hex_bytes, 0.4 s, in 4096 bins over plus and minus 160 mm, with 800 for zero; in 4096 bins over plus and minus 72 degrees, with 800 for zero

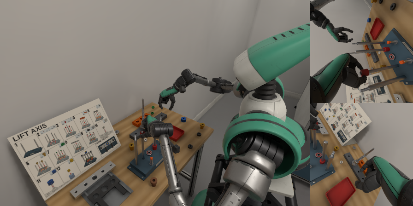R 70 533 839, 1 100 1, -98 0 22, 19, tips 15 23 124, 15 71 125, 7 43 74, -10 40 66, -21 39 60. L -48 538 623, -66 70 29, -39 2 -92, 9, tips 15 -30 124, 15 -64 125, 7 -45 63, -10 -43 56, -22 -41 51. Base. Camera 1498, 1 51 86, 100 -1 0

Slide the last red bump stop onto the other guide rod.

800800800800800800CE38008008008008008008008008008008008008008008008FA8178ED85471E871FFF800800800800800800800800800800800800800800800800800800
